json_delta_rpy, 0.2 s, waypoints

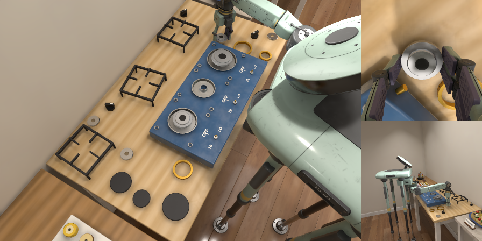R 704 -292 40, 0 0 -100, -28 -96 0, 58. Base. Camera 59 518 983, 38 -32 -87, -65 -76 0

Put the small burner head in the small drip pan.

{"arm": {"position": {"x": -5.6, "y": 8.8, "z": 41.0}, "rotation": {"roll": -0.1, "pitch": -0.1, "yaw": 0.0}, "grip": 0.44}, "base": {"forward": -0.1, "left": -0.1, "turn_left": 0.0}}
